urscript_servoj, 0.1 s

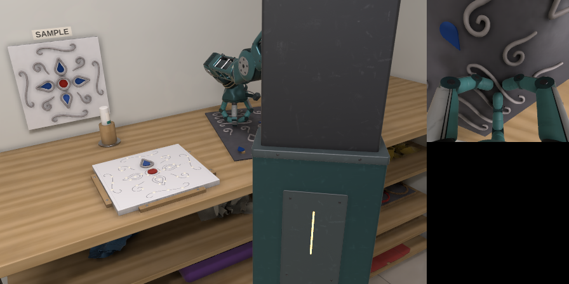R joints -40 41 45 -40 -90 -85, 512 269 5, 0 -1 -100, -58 81 0, 20, tips 0 -18 136, 15 9 136, -16 9 136. Torso joints 705. Base. Camera -808 30 538, 89 22 -41, 22 -97 -4
servoj([-0.6972, 0.7198, 0.7923, -0.6992, -1.5779, -1.4813])
rq_move(221)
set_thumb([0.000, -0.018, 0.136])
set_index([0.015, 0.009, 0.136])
set_middle([-0.016, 0.009, 0.136])
set_torso([0.705])
set_base([0.000, 0.000, 0.0000])

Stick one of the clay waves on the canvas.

servoj([-0.6964, 0.7181, 0.7957, -0.6994, -1.5782, -1.4823])
rq_move(224)
set_thumb([0.000, -0.016, 0.137])
set_index([0.014, 0.008, 0.136])
set_middle([-0.014, 0.008, 0.136])
set_base([0.000, 0.000, -0.0004])
